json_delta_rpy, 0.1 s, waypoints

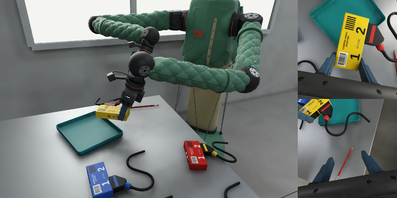R 772 -146 151, 52 -9 -85, -18 -98 -1, 70. L 998 -55 106, 9 -32 -94, -95 -31 1, 54. Camera 1555 357 524, -78 -42 -46, -49 87 2

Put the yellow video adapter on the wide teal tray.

{"right": {"position": {"x": -20.3, "y": -55.9, "z": 2.3}, "rotation": {"roll": 1.3, "pitch": 6.6, "yaw": -0.2}}, "left": {"position": {"x": 33.2, "y": -73.2, "z": -4.2}, "rotation": {"roll": 0.1, "pitch": -0.2, "yaw": 16.2}, "grip": 0.40}}
